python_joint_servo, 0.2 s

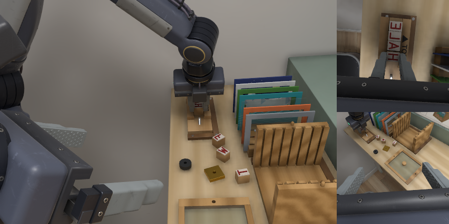R joints -24 -18 -16 125 17 38 126, 377 -138 269, 53 58 -62, 72 -69 -4, 110. L joints -23 41 -29 93 -30 53 107, 506 283 45, 1 37 -93, 100 -4 -1, 23. Torso joints 458. Camera 451 -374 488, -3 82 -57, 100 -2 -8
right.servo_j([-0.427, -0.313, -0.280, 2.178, 0.299, 0.662, 2.194])
right.gripper.move(0.110)
left.servo_j([-0.398, 0.723, -0.503, 1.627, -0.520, 0.917, 1.864])
left.gripper.move(0.023)
torso.move(0.458)

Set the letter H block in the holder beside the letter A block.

left.servo_j([-0.393, 0.727, -0.504, 1.628, -0.520, 0.907, 1.863])
left.gripper.move(0.000)
